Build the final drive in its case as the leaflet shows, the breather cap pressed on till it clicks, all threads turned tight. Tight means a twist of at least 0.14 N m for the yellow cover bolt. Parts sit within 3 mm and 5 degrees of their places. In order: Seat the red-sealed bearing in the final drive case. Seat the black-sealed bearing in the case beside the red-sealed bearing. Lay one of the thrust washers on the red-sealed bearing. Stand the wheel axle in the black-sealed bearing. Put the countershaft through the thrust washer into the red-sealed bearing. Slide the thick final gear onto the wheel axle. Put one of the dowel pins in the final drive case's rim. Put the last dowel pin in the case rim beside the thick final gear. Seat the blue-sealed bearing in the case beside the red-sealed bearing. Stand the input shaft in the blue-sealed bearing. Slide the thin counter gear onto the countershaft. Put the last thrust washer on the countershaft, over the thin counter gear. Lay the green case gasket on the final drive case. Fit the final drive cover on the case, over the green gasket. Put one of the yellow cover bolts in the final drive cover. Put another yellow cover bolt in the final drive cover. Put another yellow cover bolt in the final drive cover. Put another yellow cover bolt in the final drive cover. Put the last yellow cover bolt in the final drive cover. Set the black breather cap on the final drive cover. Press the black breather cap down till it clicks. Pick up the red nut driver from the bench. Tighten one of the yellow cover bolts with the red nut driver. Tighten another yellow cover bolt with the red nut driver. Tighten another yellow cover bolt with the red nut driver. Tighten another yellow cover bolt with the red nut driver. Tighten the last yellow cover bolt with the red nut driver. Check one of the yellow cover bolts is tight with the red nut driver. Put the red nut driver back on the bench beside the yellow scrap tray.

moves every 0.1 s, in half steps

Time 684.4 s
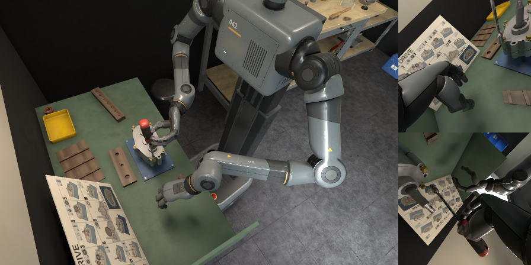C555 R478682365415502447552518417017t517530623i525562625m506564626r486559621e499667496 L501715325500600501599500515046t517484624i526422624m506422624r485422621e614656329

L500500500
hold
hold
hold
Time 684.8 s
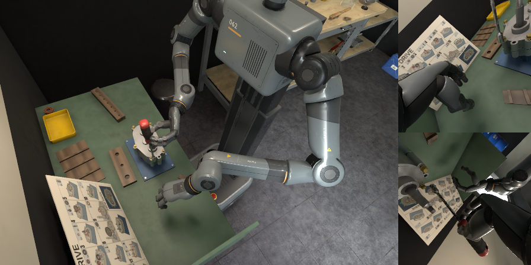C555 R478682364415502447552518417017t517530623i525562625m506564626r486559621e499667496 L501715325500600500599500515046t517484624i526422624m506422624r485422621e614657330

Lt500503501i500496502m500498501r500501500
Lt500512501i501487502m500491502r501513496
Lt500520500i502481501m500481501r502532477
Lt500523498i502478498m500476500r502536458
Lt500519497i502485497m500480499r501524455
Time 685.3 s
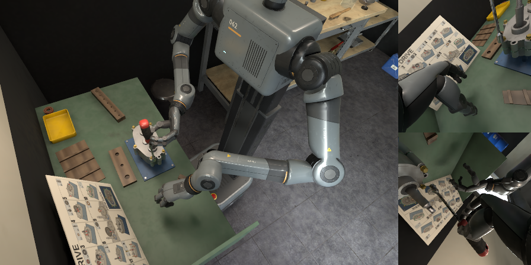C555 R478682365415502447552518417017t517530623i525562625m506564626r486559621e499667496 L501715325500600500599500515082t517502624i528402626m506405626r487452599e614657330

Lt500511498i501491498r500508468
Lr500499487
Lr500500495
L500498502t500497501i500502501m500502500r500500498
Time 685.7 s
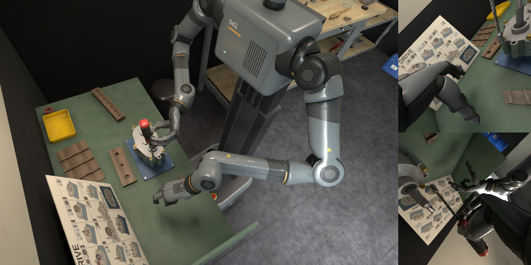C555 R478682365415502447552518417017t517530623i525562625m506564626r486559621e499667496 L501715325500600500599500515096t517513622i529395624m506393625r487459568e614657330

L498488504500498500500t500492502i499507501m500508500
L496476506t500488502i499512501m500511500
L493458510500496498500t500490501i499512500m500511500
Rm500487494 L493444512500494498500t500488500i499510500m500511500
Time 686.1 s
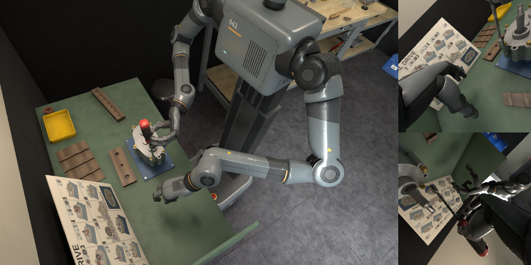C555 R478682364415502447552518417017t517530623i525562625m506564626r486559621e499667496 L500710326501600500598499517080t517502624i528407625m506404625r487460567e613656329

L489428517498494498500t500490500i499510500m500511500
L487416519498494498500t500490500i499511500m500511500
L486408521498492498500t500489500i499510500m500512500
L486404523498492496500t500493500i500501500m500503500r500500499
